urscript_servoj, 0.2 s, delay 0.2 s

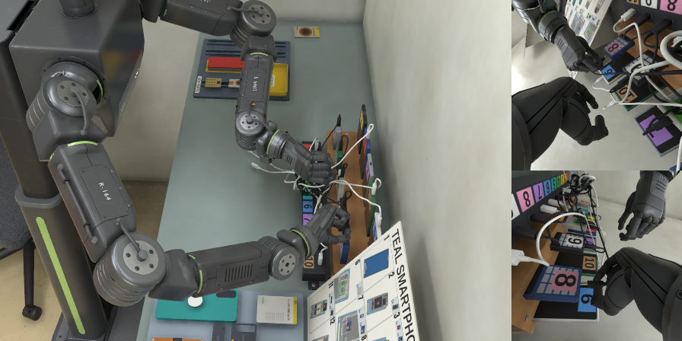R joints 55 55 -85 90 -134 -19 143, 606 -175 139, 89 19 -41, -3 93 36, 0, tips 9 31 90, 16 44 92, 6 38 53, -8 36 47, -18 35 43. L joints 70 18 -104 102 -24 -65 18, 568 -57 195, 96 23 -14, -23 97 0, 6, tips 14 -26 90, 15 -53 92, 5 -37 62, -9 -34 55, -18 -32 50. Torso joints 791. Base. Camera 492 -991 1109, -7 70 -71, 99 11 0
servoj([0.9545, 0.9580, -1.4912, 1.5704, -2.3350, -0.3272, 2.4925]) # right
rq_move(255) # right
set_thumb([0.009, 0.031, 0.090]) # right
set_index([0.016, 0.044, 0.092]) # right
set_middle([0.006, 0.038, 0.053]) # right
set_ring([-0.008, 0.036, 0.047]) # right
set_little([-0.018, 0.035, 0.043]) # right
servoj([1.2169, 0.3107, -1.8204, 1.7853, -0.4149, -1.1421, 0.3171]) # left
rq_move(237) # left
set_thumb([0.014, -0.026, 0.090]) # left
set_index([0.015, -0.053, 0.092]) # left
set_middle([0.005, -0.037, 0.062]) # left
set_ring([-0.009, -0.034, 0.055]) # left
set_little([-0.018, -0.032, 0.050]) # left
set_torso([0.791])
set_base([0.000, 0.000, 0.0000])

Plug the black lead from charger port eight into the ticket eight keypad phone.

servoj([0.9538, 0.9503, -1.4990, 1.5521, -2.3391, -0.3412, 2.4963]) # right
set_thumb([0.017, 0.051, 0.077]) # right
set_index([0.020, 0.025, 0.076]) # right
set_middle([0.006, 0.038, 0.052]) # right
set_ring([-0.009, 0.036, 0.047]) # right
servoj([1.2171, 0.3094, -1.8203, 1.7838, -0.4142, -1.1418, 0.3167]) # left
rq_move(236) # left
set_index([0.015, -0.053, 0.091]) # left
set_little([-0.018, -0.033, 0.049]) # left
set_base([0.000, 0.000, -0.0002])
